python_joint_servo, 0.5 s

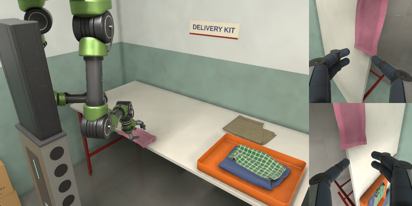R joints -30 -20 102 -2 -78 30, 397 -96 927, 71 1 -71, 71 1 71, 46, tips 0 -32 145, 12 31 147, -12 31 147. L joints -29 -20 102 -3 -78 30, 396 107 927, 71 1 -71, -71 -1 -71, 46, tips 0 32 145, 12 -31 146, -12 -31 147. Torso joints 843. Base. Camera -450 -984 1704, 67 60 -43, 66 -75 -2
right.servo_j([-0.528, -0.347, 1.780, -0.044, -1.358, 0.527])
right.gripper.move(0.046)
right.move_thumb(0.000, -0.032, 0.145)
right.move_index(0.012, 0.031, 0.147)
right.move_middle(-0.012, 0.031, 0.147)
left.servo_j([-0.513, -0.356, 1.787, -0.047, -1.357, 0.532])
left.gripper.move(0.046)
left.move_thumb(0.000, 0.032, 0.145)
left.move_index(0.012, -0.031, 0.146)
left.move_middle(-0.012, -0.031, 0.147)
torso.move(0.843)
base.move(0.000, 0.000, 0.000)

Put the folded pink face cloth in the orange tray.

right.servo_j([-0.523, -0.348, 1.781, -0.042, -1.357, 0.521])
right.move_middle(-0.012, 0.030, 0.147)
left.servo_j([-0.517, -0.353, 1.786, -0.049, -1.359, 0.537])
base.move(-0.007, 0.027, 0.000)
